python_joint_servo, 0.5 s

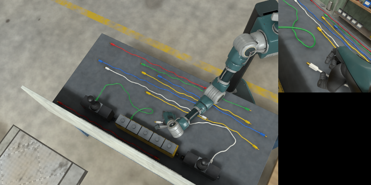R joints 21 25 58 64 -44 -108 128, 213 -651 28, -6 -26 -96, -98 22 0, 15, tips 17 26 106, 17 68 108, 7 44 75, -10 40 66, -21 39 60. Torso joints 781. Base. Camera 704 -775 1760, -39 1 -92, 23 97 -9
arm.servo_j([0.363, 0.434, 1.018, 1.115, -0.775, -1.877, 2.234])
arm.gripper.move(0.015)
arm.move_thumb(0.017, 0.026, 0.106)
arm.move_index(0.017, 0.068, 0.108)
arm.move_middle(0.007, 0.044, 0.075)
arm.move_ring(-0.010, 0.040, 0.066)
arm.move_little(-0.021, 0.039, 0.060)
torso.move(0.781)
base.move(0.000, 0.000, 0.000)

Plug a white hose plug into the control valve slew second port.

arm.servo_j([0.366, 0.458, 1.026, 1.075, -0.763, -1.843, 2.235])
